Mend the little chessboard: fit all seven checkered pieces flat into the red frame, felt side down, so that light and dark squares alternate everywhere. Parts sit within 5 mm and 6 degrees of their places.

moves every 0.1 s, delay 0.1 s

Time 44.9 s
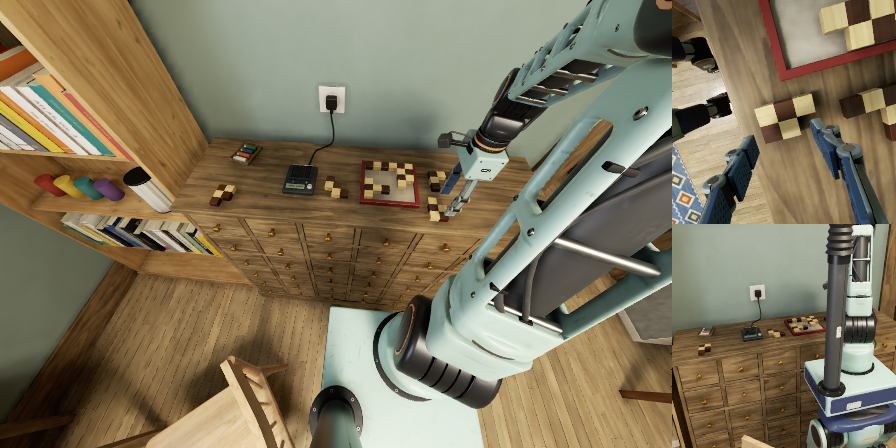C558 R576622345499600502511499599065e545502279 E506557

R502505497499500499500
hold
hold
hold
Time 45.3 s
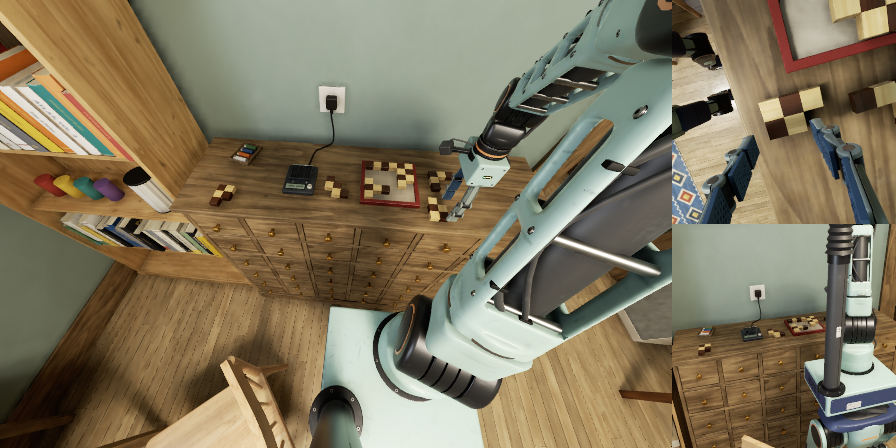C558 R577624343499600501511499599065e545502279 E506557

R500508503
R500515505
R500516504
R500513501
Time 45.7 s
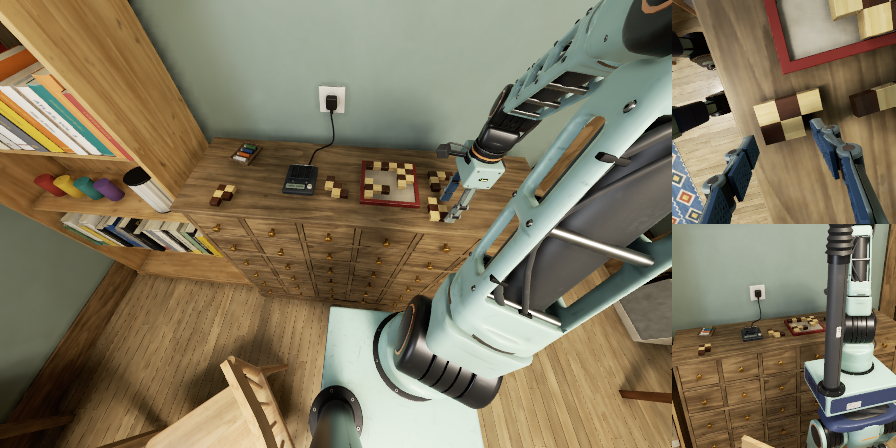C558 R577628345500600500511500599065e546503282 E506557

R500507499
R500502500
hold
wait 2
R500500500500500500478
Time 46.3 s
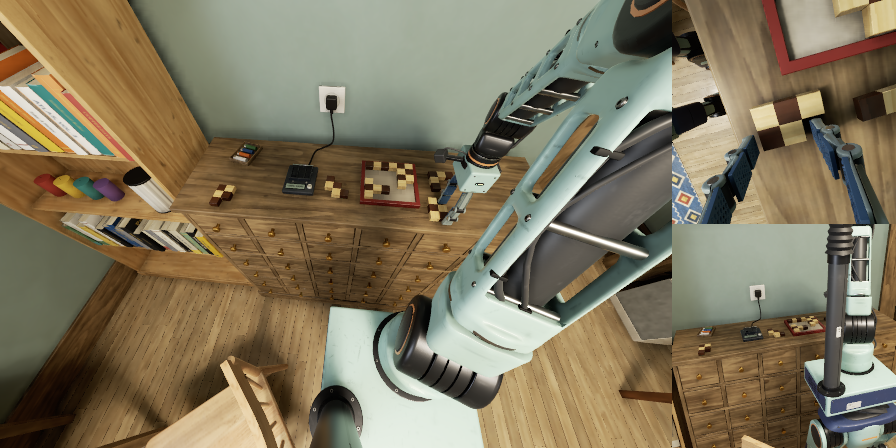C558 R577630345500600501511499599064e547504284 E506557

hold
hold
hold
hold
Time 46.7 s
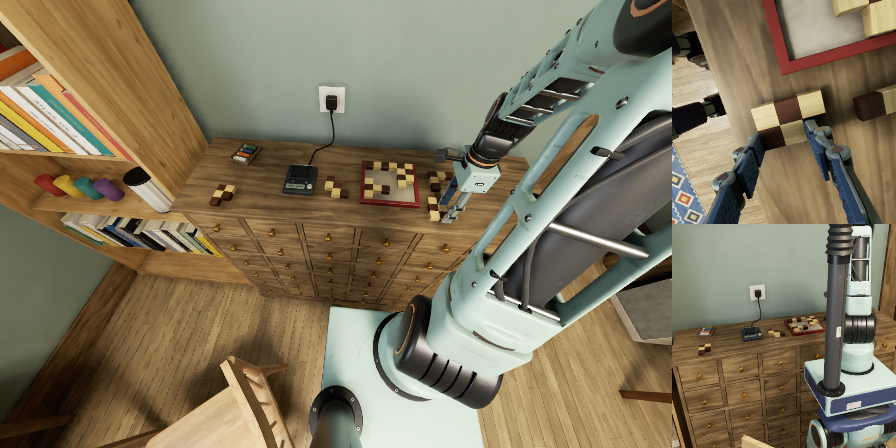C558 R577630345500600501511499599050e547504284 E506557

hold
R500499500
R499493500500500500490
R497485502
R485480511500504500500
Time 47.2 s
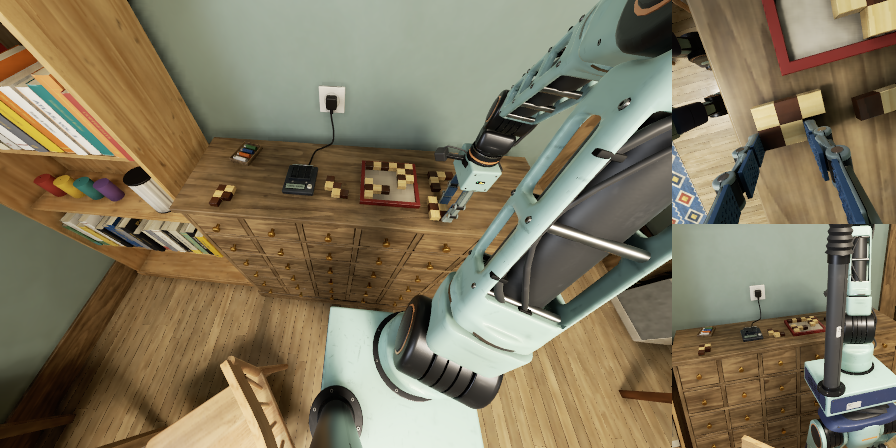C558 R576628345500600501511500599050e547504283 E506557

R471478521500510500500
R461483527499523499500
R456488530500536500500
R455494531501542500500
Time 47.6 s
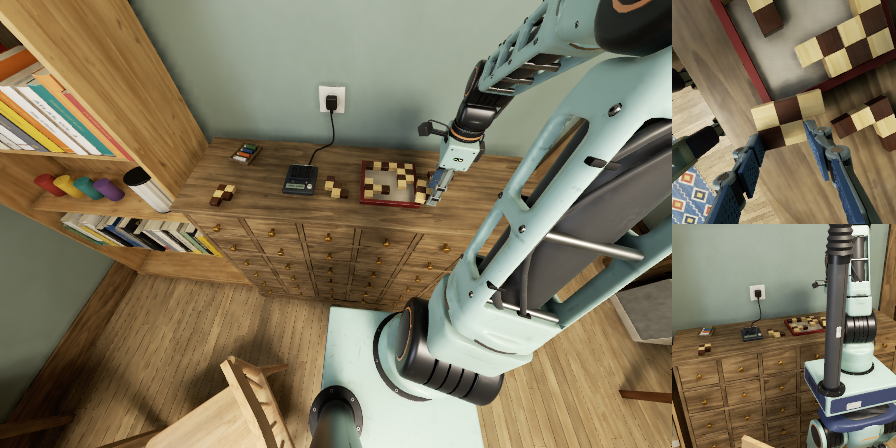C558 R563620354501600500535500594050e543503282 E506557

R454497532501545500500
R454499532501547500500
R453501532501548501500
R456504531501546501500
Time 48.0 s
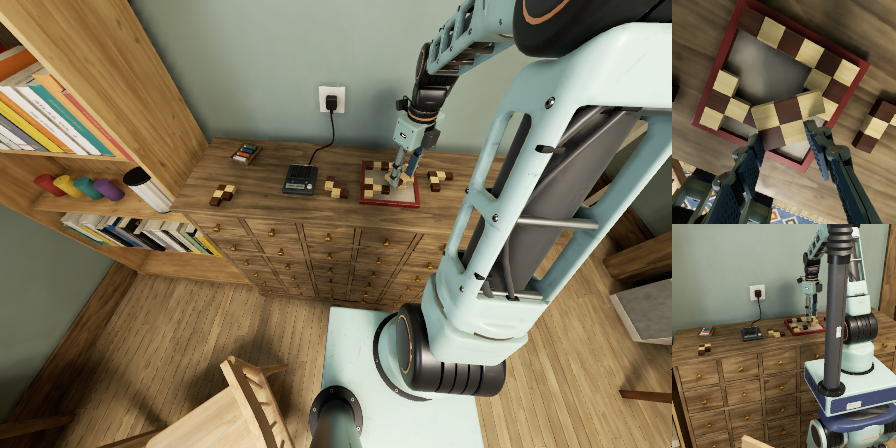C558 R543619368501600500587499550050e536505290 E506557

R461506527501543500500
R472508519501534500500
R483508511501523500500
R494505505501512501500
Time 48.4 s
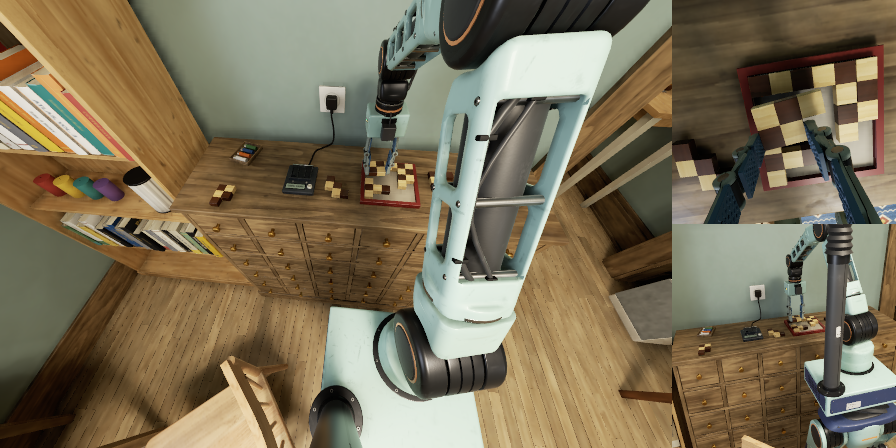C558 R528622378501600500600499496050e529510300 E506557

R499501502501504501500
hold
hold
hold
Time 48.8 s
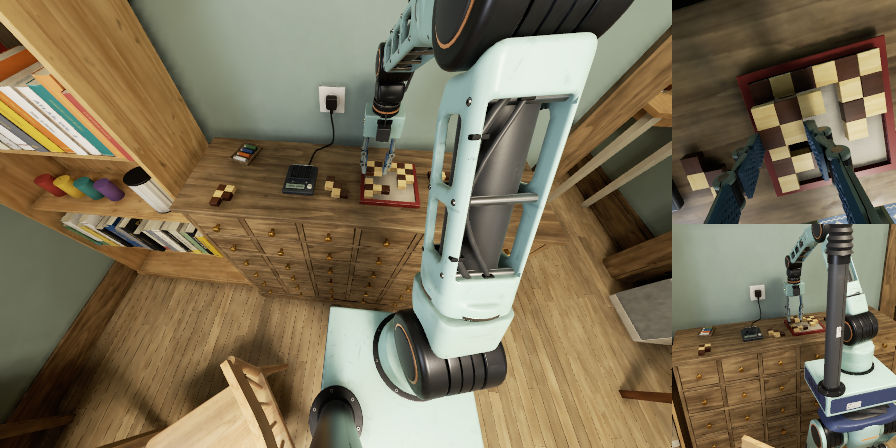C558 R527622379500600501599500489050e528511301 E506557

hold
R500501500
R500503499501500500500
R500505499
R500505499
R500505500
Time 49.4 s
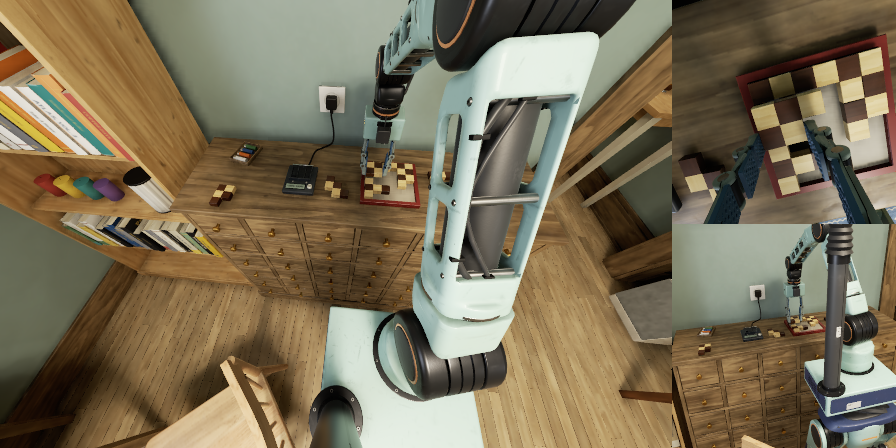C558 R527624379500600501599500489050e528511301 E506557

R500505500
R500506500
R500506499
R500505500
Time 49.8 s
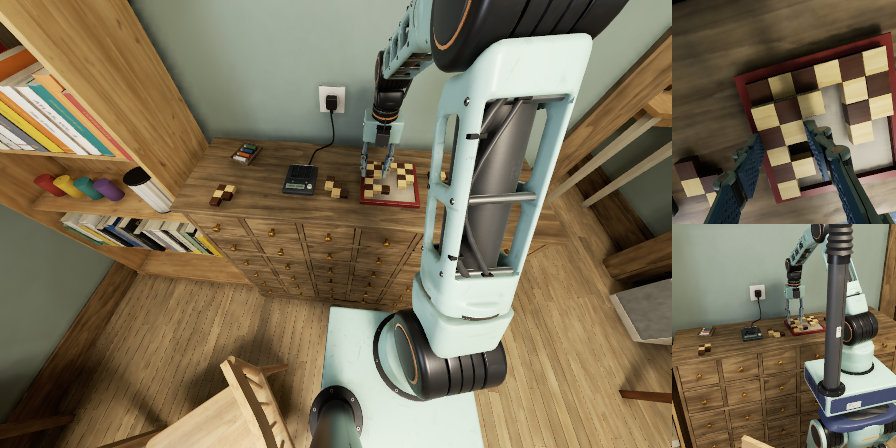C558 R527626379500600501599500489050e528512302 E506557

R500500500
hold
hold
hold
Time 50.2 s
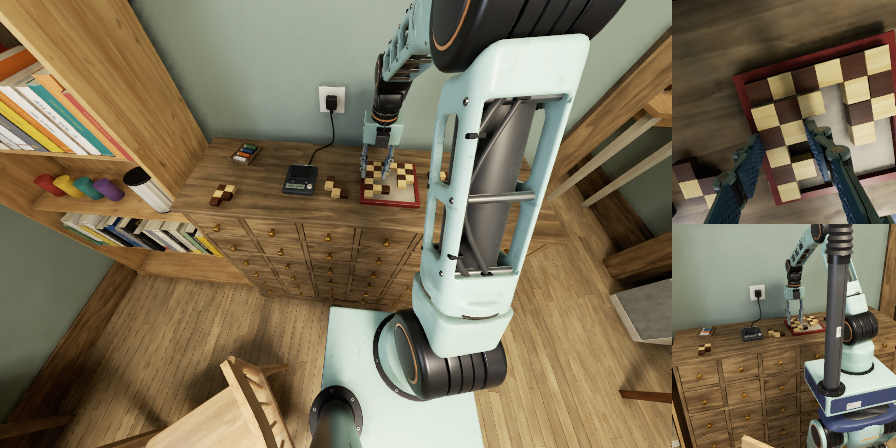C558 R527627379500600501599500489050e528512302 E506557

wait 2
R500499500
R500496500
R500493500
R500491500
R500491500
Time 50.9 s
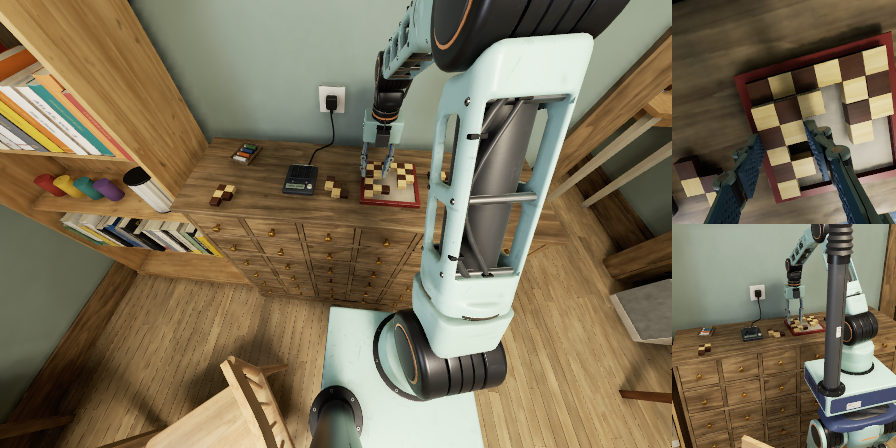C558 R527625379500600501599500489050e528511302 E506557

hold
hold
R500500500
hold
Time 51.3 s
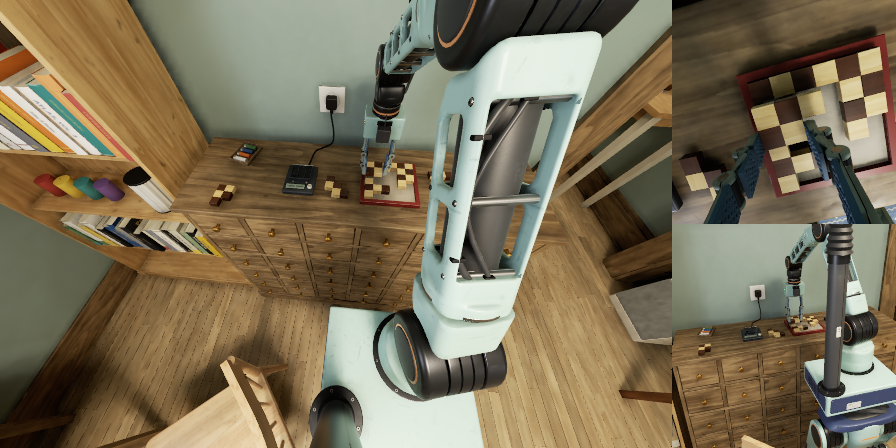C558 R527623379500600501599500489050e528511301 E506557

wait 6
R500501500
R500503500
R500505500
R500506500
R500506500
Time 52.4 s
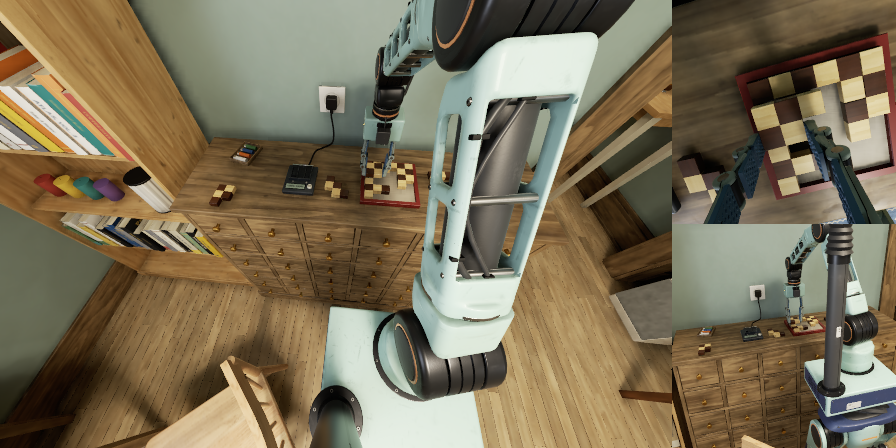C558 R527624379500600501599500489050e528511301 E506557

R500505500
R500505499
R500505499
R499505500
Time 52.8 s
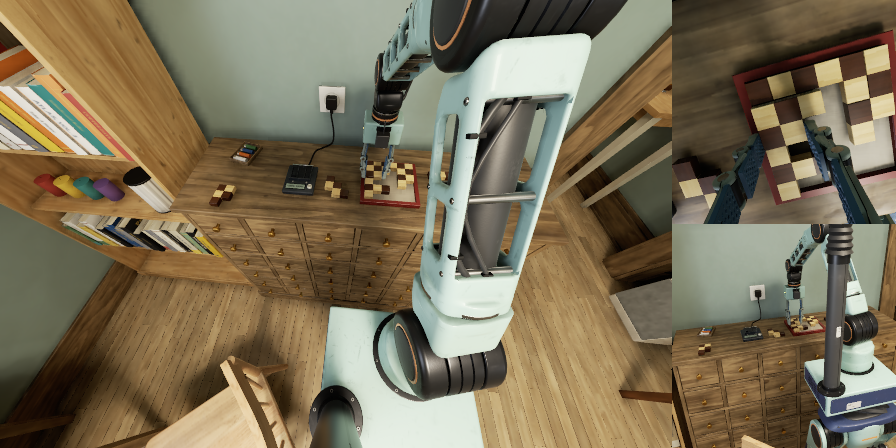C558 R527627378500600501599500489050e528512302 E506557

R500505500
hold
hold
R500500500500501501515
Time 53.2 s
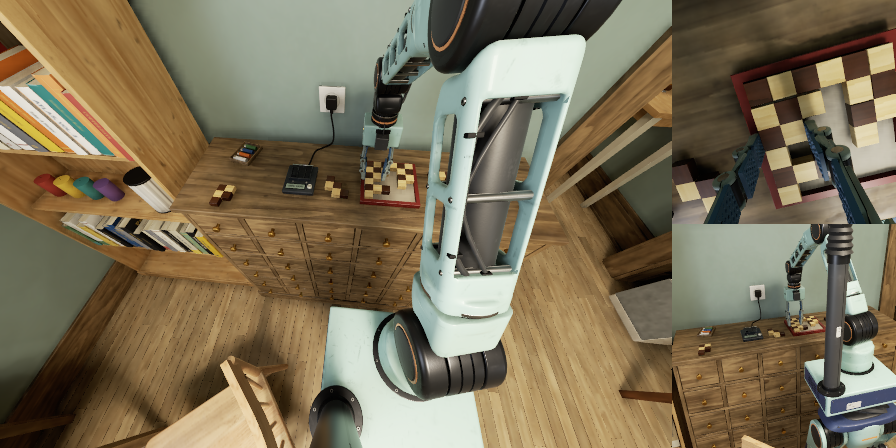C558 R527628378500600501599500489050e528512303 E506557

hold
R500500500500500500500
hold
R500498500
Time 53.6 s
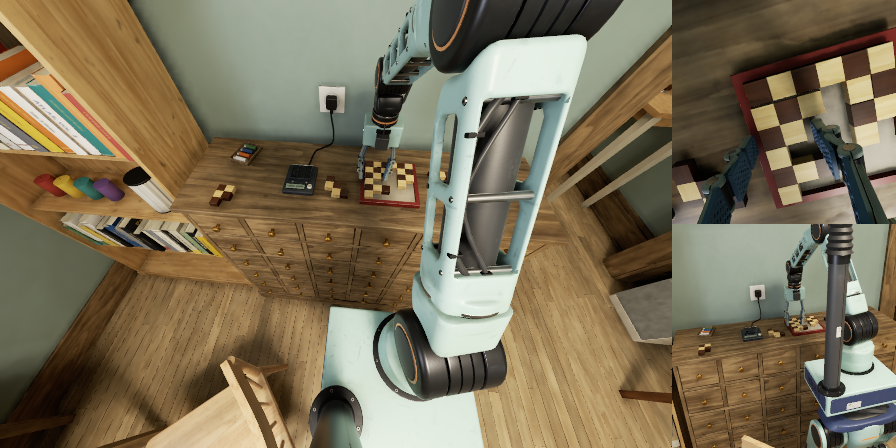C558 R527628378500600501599501489065e528512303 E506557

R499492500
R495485500500499500500
R477481497500495500500
R459482494500489500500
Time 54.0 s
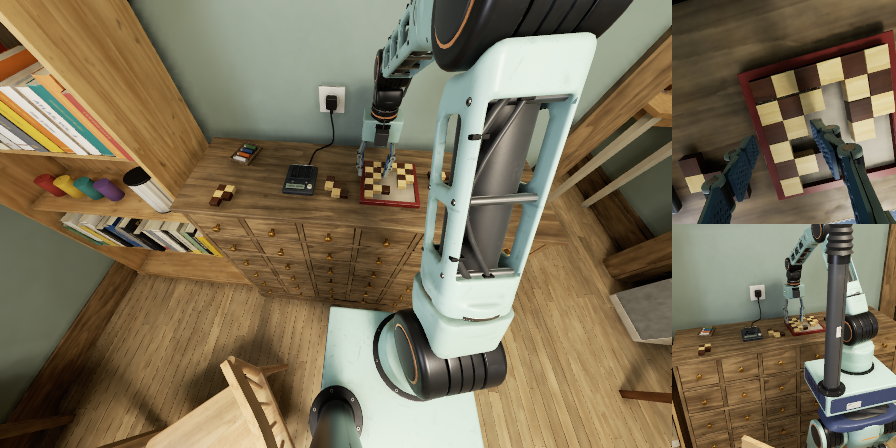C558 R525624378500600501599501490065e528511301 E506557

R446485492500476500500
R442490491500463500500
R441493492500456500500
R440494492500453500500
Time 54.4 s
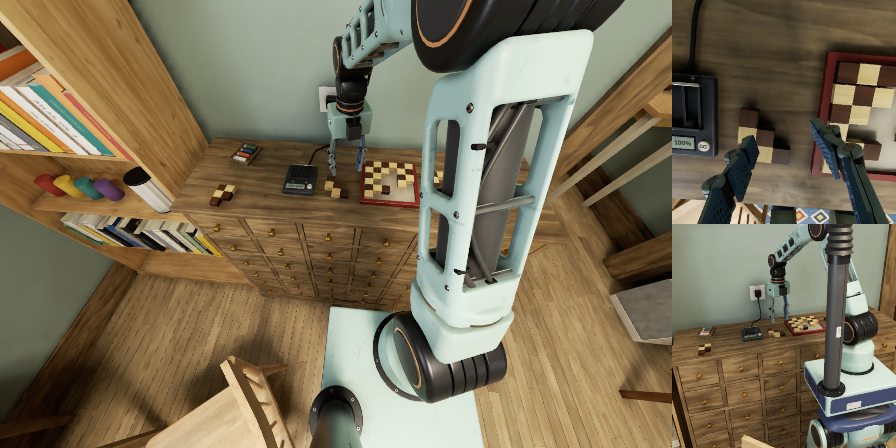C558 R502618375499600502595500532065e523510298 E506557

R439496492500452500500
R439498491500452501500
R440499491500452501500
R440500491500452500500
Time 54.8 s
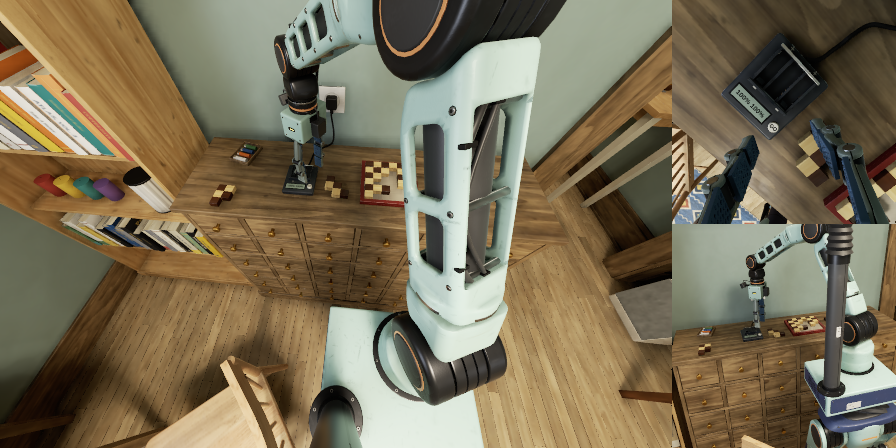C558 R476616371499600501550500587065e518512300 E506557

R439500492500452500500
R439501492500452500500
R440503492500453500500
R441504491501453501500
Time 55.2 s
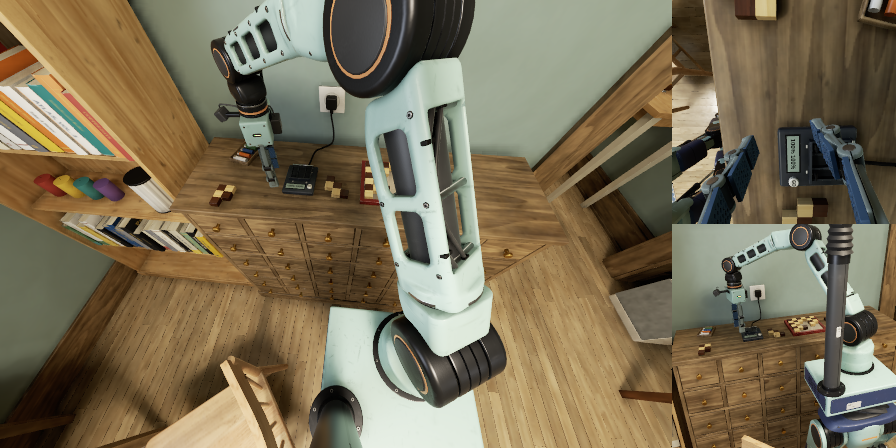C558 R449616367499600500479500598065e510519307 E506557

R439505491501451501500
R440506491501452500500
R442510492500452500500
R448512493500454500500
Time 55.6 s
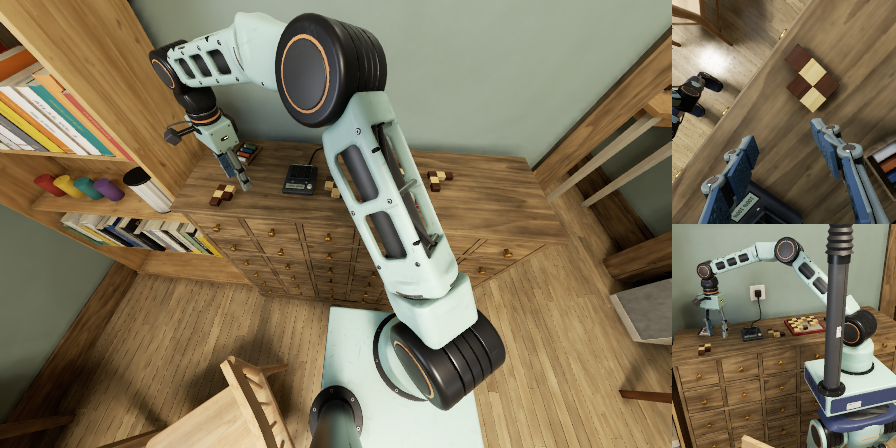C558 R423619363499600500420500560065e497531313 E506557

R463512495501464500500
R479510497501477501500
R492505499501489501500
R498502500
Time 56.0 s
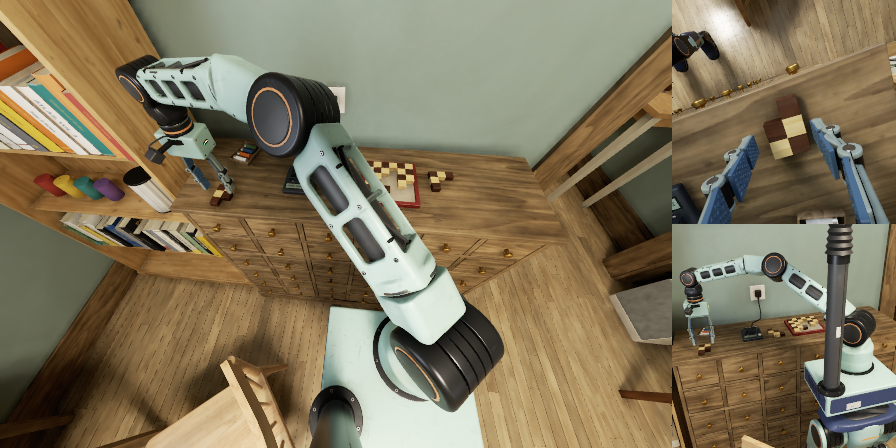C558 R409623361500600500401500517065e485544316 E506557

hold
hold
R500507500
R501514500499500500500
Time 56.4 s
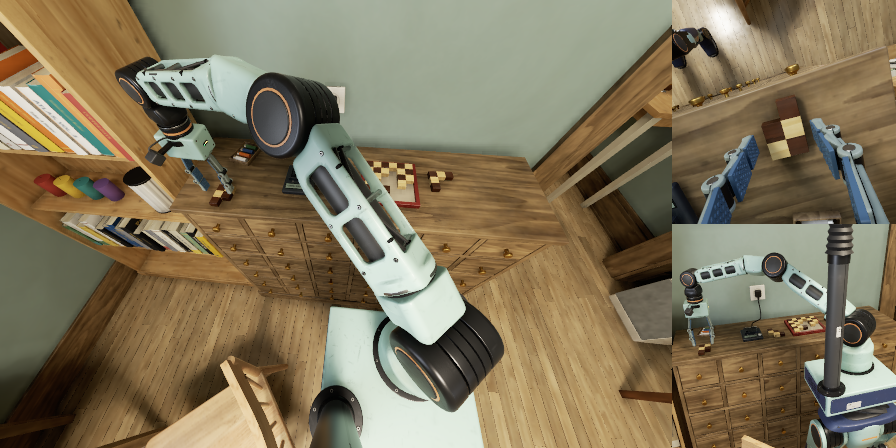C558 R409624361499600501401499516065e484544316 E506557

R501516500
R500513500
R500508499
hold
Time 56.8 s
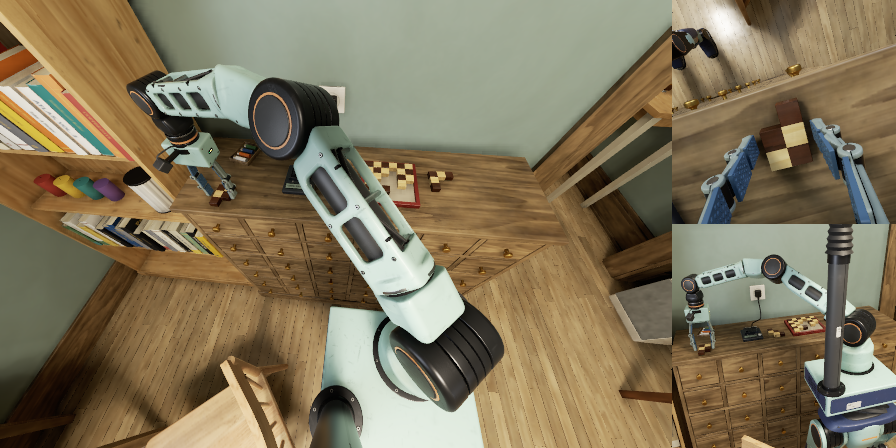C558 R409630361500600500401500516065e484546317 E506557

hold
hold
R500500500500500501478
hold
R500500500500500500500
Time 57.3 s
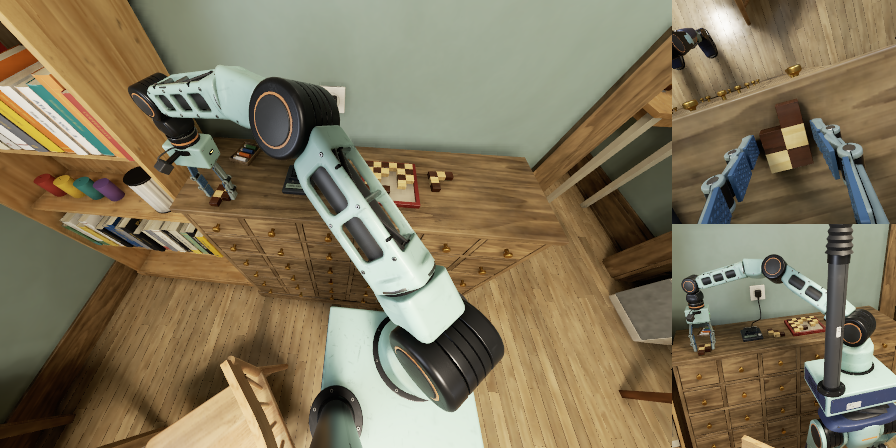C558 R410630361499600500401499516063e485545317 E506557

hold
hold
hold
R500499500
R502492500500500500490
